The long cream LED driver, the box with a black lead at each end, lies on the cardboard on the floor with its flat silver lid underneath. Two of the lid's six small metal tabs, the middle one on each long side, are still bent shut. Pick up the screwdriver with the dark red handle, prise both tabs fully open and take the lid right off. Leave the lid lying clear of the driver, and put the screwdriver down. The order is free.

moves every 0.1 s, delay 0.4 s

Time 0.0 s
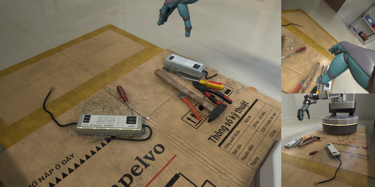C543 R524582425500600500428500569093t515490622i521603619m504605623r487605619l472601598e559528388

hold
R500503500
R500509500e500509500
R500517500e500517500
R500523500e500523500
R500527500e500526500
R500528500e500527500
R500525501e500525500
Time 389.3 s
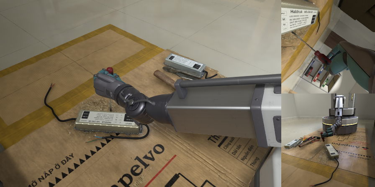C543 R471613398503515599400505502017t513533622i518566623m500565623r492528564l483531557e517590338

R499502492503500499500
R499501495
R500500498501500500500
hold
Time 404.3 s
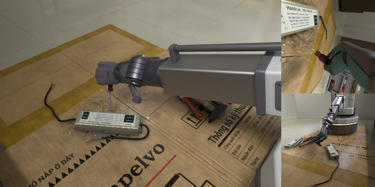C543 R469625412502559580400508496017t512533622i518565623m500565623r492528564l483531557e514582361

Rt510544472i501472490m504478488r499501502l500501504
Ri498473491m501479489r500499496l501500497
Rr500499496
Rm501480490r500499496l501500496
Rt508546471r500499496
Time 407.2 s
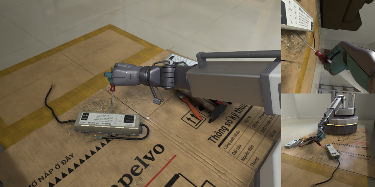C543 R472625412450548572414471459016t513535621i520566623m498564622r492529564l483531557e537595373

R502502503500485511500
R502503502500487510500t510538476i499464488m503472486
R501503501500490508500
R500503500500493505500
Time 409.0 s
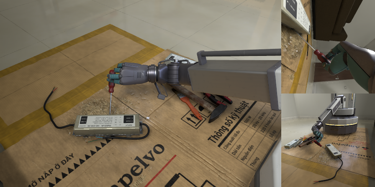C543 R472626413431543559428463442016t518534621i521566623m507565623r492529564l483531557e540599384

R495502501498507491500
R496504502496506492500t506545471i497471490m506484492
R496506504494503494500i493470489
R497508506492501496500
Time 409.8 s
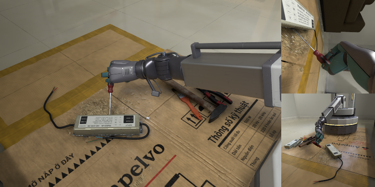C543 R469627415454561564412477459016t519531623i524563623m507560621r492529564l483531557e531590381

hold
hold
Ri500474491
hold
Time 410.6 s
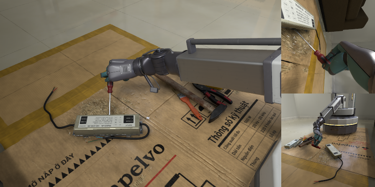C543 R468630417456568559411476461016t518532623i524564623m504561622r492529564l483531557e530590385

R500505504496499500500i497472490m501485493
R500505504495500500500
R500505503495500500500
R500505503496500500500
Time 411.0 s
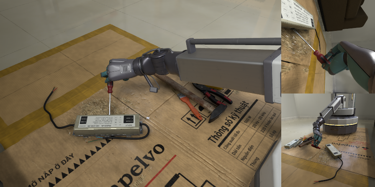C543 R468631418456569557411475462016t517532623i522564623m504561622r492529564l483531557e530591386

R500506503496500500500
R500506502496500499500
R500505502496499499500
R500504501497499500500
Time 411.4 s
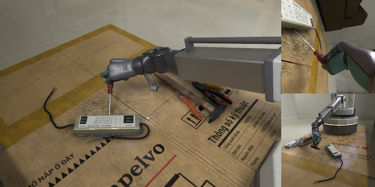C543 R468633419456573552411473463016t518532622i523565623m505562622r492529564l483531557e529592390

hold
Rt504545470i496471489m500484492
hold
hold
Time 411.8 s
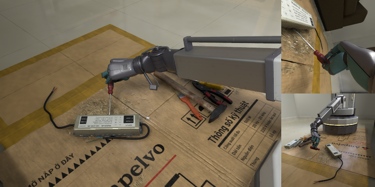C543 R468635421456576548411471465016t518533622i523565623m505562622r492529564l483531557e529593392

R500501498
R500502499499499500500
R500504500497499500500
R500506502496499500500
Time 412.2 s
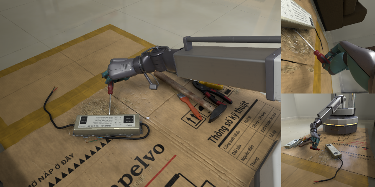C543 R468635421456576548411471465016t518533622i524566623m505563623r492529564l483531557e529593392

R500507502496499500500i495469488m500482491
R500507502496499500500
R500507502495499500500
R500507502495499500500
R500507502495499500500
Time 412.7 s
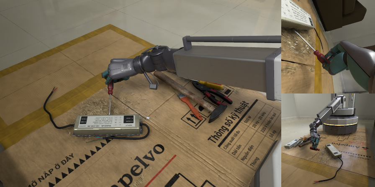C543 R468636422456578545411469466016t518534622i524566623m505563623r492529564l483531557e529594394

R500506501496499499500
R500506501496500499500
R500505500497500500500
hold
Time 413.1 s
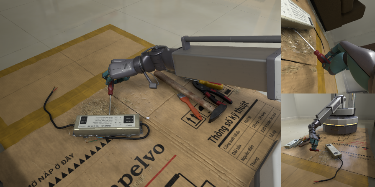C543 R468638423456580540411467468016t517534622i524566623m505563623r492529564l483531557e529596398

hold
hold
R500503500498499500500
R500506501496499500500
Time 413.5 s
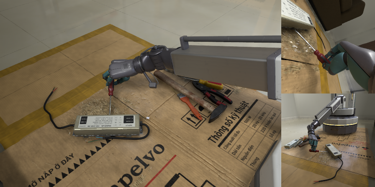C543 R468640424457583536411466471016t517534622i524566623m505563623r492529564l483531557e528597399

R500507501495499500500
R500506501495499500500
R500506501496499500500
R500507501496499500500
R500507501495499500500
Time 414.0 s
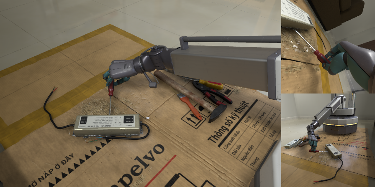C543 R468642424457584533411465472016t517534622i524566623m505563623r492529564l483531557e528598401

R500506500495499500500
R500506500496499500500
R500506500496499500500
hold
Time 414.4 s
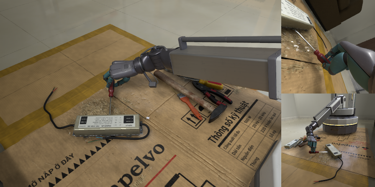C543 R468644425456586528411463474016t517534622i524566623m505563623r492529564l483531557e528600404

hold
hold
R501502500498502497500
R503503501497504494500m500483492
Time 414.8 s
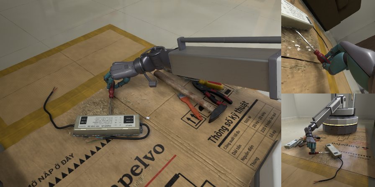C543 R468646425457587522411462476016t517534622i523566623m505563622r492529564l483531557e528602407

R505503502496506491500
R507503503495507490500
R507504503495508490500
R507504503495508490500
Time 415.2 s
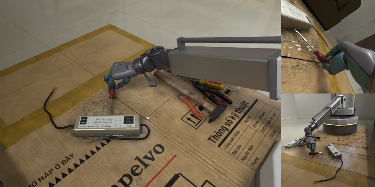C543 R469647426460589521409465480016t518534622i524566623m505563622r492529564l483531557e527601406

R508503502495508490500
R508503502495508491500
R508504501496508493500m500480491
R509504500496508494500
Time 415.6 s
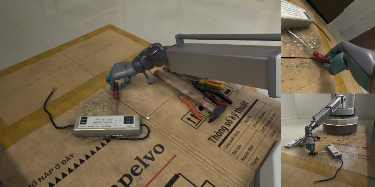C543 R472649426476595518403477492016t514534622i524565623m505565623r492529564l483531557e525597406

R510504499495508494500
R509503499495508494500t510544471
R508503499496507495500
R507504499496506496500
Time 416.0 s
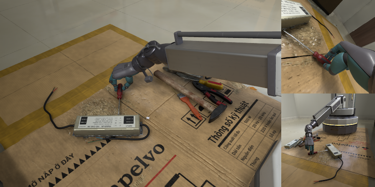C543 R476651427488598513401487505016t513534622i524564623m507565623r492529564l483531557e525595405

Rt512543471m497478490
R502504499
R501504499500500499500
Rt513544470
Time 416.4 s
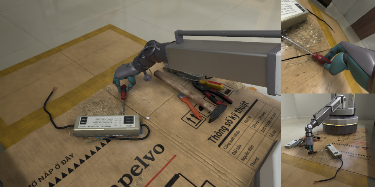C543 R480651426496600508401494515016t512534621i524564623m508566623r492529564l483531557e525594404

hold
hold
R501505500t507525489i497485496m501489496r500500499
Rt499500500i500499500m500501500r500500499
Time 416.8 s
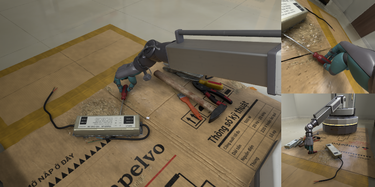C543 R480651426497600507401496517016t513534621i524564623m505566623r492529564l483531557e524593404

Rt499500500i500501500r499500500
Rt499500500m499501500r499500500
Rt500500499i500500499r500500499
Ri500501500m500501500r500500499
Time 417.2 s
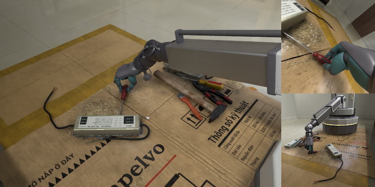C543 R480652426497600507401496517018t513533622i523565623m505566623r493529564l483531557e525593404

Rt501496499i500504500m500505500r500500501l500500501
Rt502490500i500508500m501509500r500500503l500500502
Rt502488500i500511499m501510499r499501509l499500509
Rt502490500i500510499m501509499l500500506
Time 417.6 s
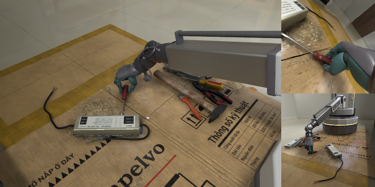C543 R480653426497600507401496517022t512531622i524566623m504568623r492529565l483531557e525594404

Rt501495500i500506499m501504499r499501506l500501509
Ri500501499m501501500r500501503l500501506
Ri500498500m501498501r500501503l500501506
Ri500498500m500497500r500501503l500501502
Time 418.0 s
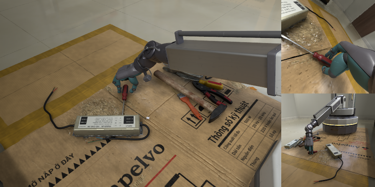C543 R480653426497600507401496516043t514520621i524577624m505578623r492529572l482531563e525594404

Rl500501502
Rl500501502
hold
hold
hold
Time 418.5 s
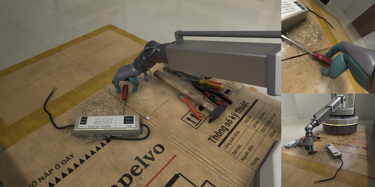C543 R480653426497600507401496516044t515518622i524577623m506577622r491531578l482532570e525594404

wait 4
R499499500
R499498499
hold
hold
hold
R500492500
R500483500
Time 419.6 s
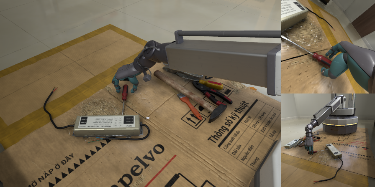C543 R480652426497600507401496516044t515518622i524577623m506577622r491531579l482532570e524594404

R500478500
R500478500
R500480501
R501483500
R500490500
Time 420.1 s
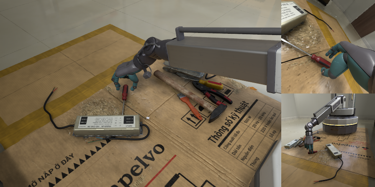C543 R480647426497600507401496516044t515518622i524577623m506577622r491531579l482532570e525589403

R500496500
hold
hold
Rt500499501i500502500
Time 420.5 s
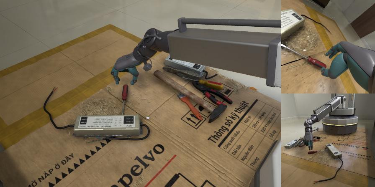C543 R480640426497600507401496516044t515518622i524577623m506577622r491531579l482532570e525583403

Rt500494502i500508500m500504501r499501505l500500502
Rt500484502i499518499m500514502r498508523l499504513
Rt500477500i498522497m499522501r495536541l494524531
Rt500478499i498519496m498523500r497564536l490552531
Rm498515498r498564518l491559516
Rl493546499
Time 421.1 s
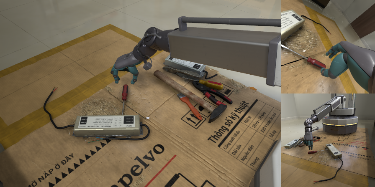C543 R480640426497600507401496516057t515512623i524585623m506582624r490532586l482533574e525583403

Rt500498499r500517497l499524493
Rm500501500r500506498
Rl501504498
hold
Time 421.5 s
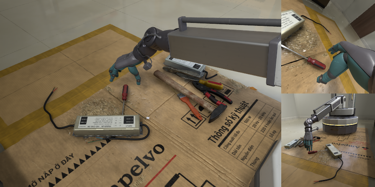C543 R480640426497600507401496516093t515491623i522603619m504604623r487600621l471591603e525583403

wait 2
Rt500504500i499497501m500496500r500496500l501498501
Rt500508500i499494502m500493500r500493500l501495503
Rt500510500i500491503m500490500r500490500l501493504
Rt500511500i500490503m500489500r500489500l500493503
Rt500511500i500489502m500489500r500489500l500493503
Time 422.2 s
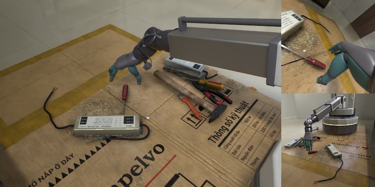C543 R480640426497600507401496516093t515491622i521603619m504604623r487605619l471601599e525583403

Rt500511500i500489501m500488500r500489500l500492503
Rt500510500i500489501m500489500r500489500l500495502
Rt500507500m500489500r500489500l500494502
Rt500506500i500494500m500495500r500495500l500493502
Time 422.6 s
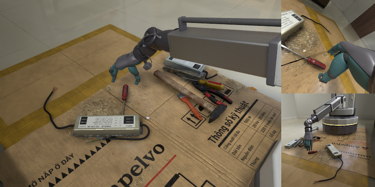C543 R480640426497600507401496516073t515504622i521591622m504592623r487592620l472593603e525583403

Rt500505500i500497500m500496500r500496500l500492502
Rt500504500l500498500
Rt500499500i500498500l501498500
Rt500501500l501499500
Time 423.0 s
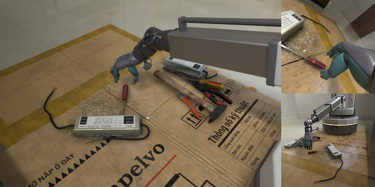C543 R480640426497600507401496516051t515514622i521580623m504579623r487579620l472585606e525583403

Rt500502500m500498500
Rt501516496i500491499m500495499l500499501
Rt500501500i500499500m500501500
Ri500501500m500502500l500499500
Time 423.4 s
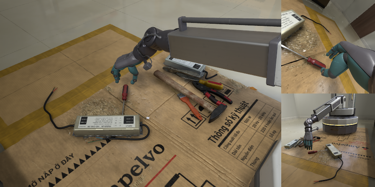C543 R480640426497600507401496516046t515517622i521577623m504577623r487578620l473580606e525583403

hold
hold
Ri500501500l500499500
hold
hold
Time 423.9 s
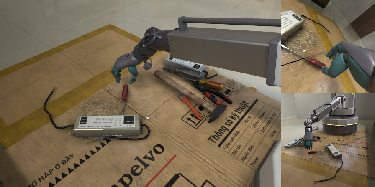C543 R480640426497600507401496516041t515520622i521576623m504577623r487578620l473579607e525583403

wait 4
R500507498499497499500
R500515497498495498500
R500520496498494498500
R500519496498494498500
R501518496498495499500
R501515497499497499500
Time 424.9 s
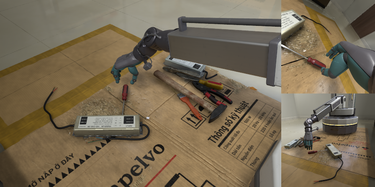C543 R480642425498600506401497514044t515519622i521577623m504577623r487578620l473578607e524585404

R500512499
R499509500
hold
hold
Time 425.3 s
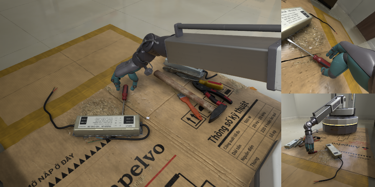C543 R481650424500600503400499506044t515519622i521577623m504577623r487578620l473578607e523591406

hold
Rt500504500i500497500m500497500r500496500l500490501
Rt500505500i500495500m500495500r500494500l500489501
Rt500505500i500495500l500490501
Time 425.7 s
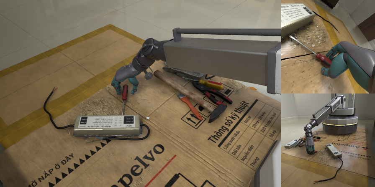C543 R480652424500600504400500506044t515519622i521577623m504577623r487578620l473578607e523593406

Rt500505500i500495500m500495500r500494500l500494500
Rt500504500i500495500m500496500r500494500l500495500
Rt500504500i500495500m500496500r500494500l500493500
Rt500505500i500495500m500496500r500494500
Rt500505500i500495500m500496500r500494500l500494500
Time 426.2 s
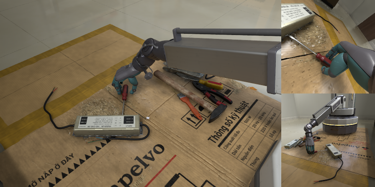C543 R480652424500600504400500506034t515523622i521572623m504573623r487572620l472567608e523593406

Rt500505499i500495499m500496500r500494500l500493499
Rt500502499m500496500r500494500
Rt500500499i500499500m500496500r500499500
Rt500501500i500501500m500496500
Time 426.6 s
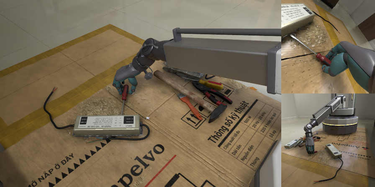C543 R480652424500600504400500506024t515528622i521566623m504568623r487565620l472560608e523593406

Ri500502500m500496500
Rt500508498i500496499m500498499r500497499l500506501
Rt502526490i499486497m500494497r501495498
Rt505540479i499477493m500489495r501493498
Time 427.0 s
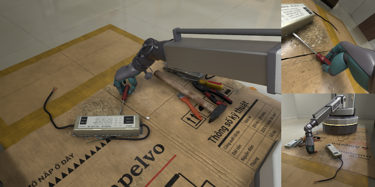C543 R480652424500600504400500506021t515528622i521564623m504563623r487561620l472554607e523593406

Rt506543474i499474491m501487494l501502500
Ri499473490m501485494
Rt505542475i499471490r500494498l500499500
Rt504541475r500493497
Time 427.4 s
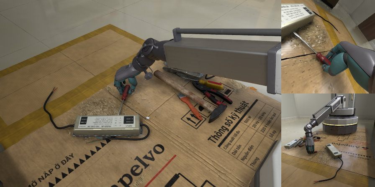C543 R480652424500600504400500506018t516531622i521564623m504562623r488559619l472559608e523593406

Ri497471489m500485493
hold
Rt504543474i498473490r501495498
hold
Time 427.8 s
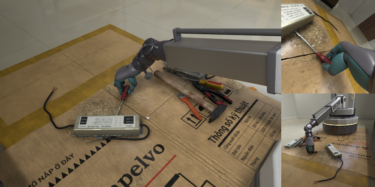C543 R480652424500600504400500506016t517532622i523563623m504561623r487559620l472559608e523593406

hold
R500501500
hold
hold
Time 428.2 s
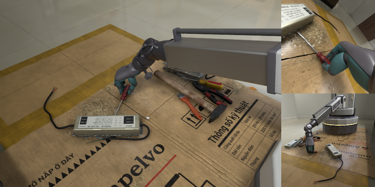C543 R480652424500600504400500506016t517532622i520564623m502560623r487557619l472559608e523593406

Rt495517496i501491498m503495500r500506500l501511500
Rt496519496m503492500r500508499l501512500
Ri501490498m503491500r501508499l501513500
Rt499519495l500514498
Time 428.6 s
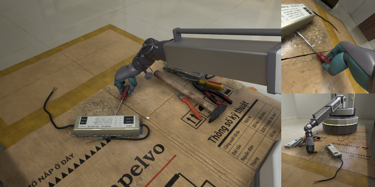C543 R480652424500600504400500506016t517532622i520564623m502560623r487558619l472559608e523593406

Rm500488497r500498500l500512498
Rt501519495i500491498r499496501
Ri500492498r499496501
hold
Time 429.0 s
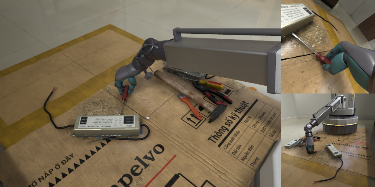C543 R480652424500600504400500506018t514531624i522564623m506563626r488566618l473572608e523593406

hold
hold
hold
hold
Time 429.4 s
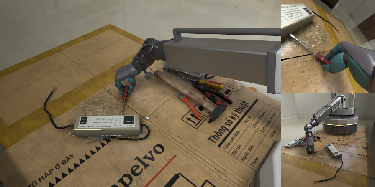C543 R480652424500600504400500506018t514530625i523562623m506562627r487562619l473582606e523593406

R501497502503499503500
R501491505507499506500
R502485506510499509500
R502482506511499510500
R501481506512498511500
R500481505513498510500
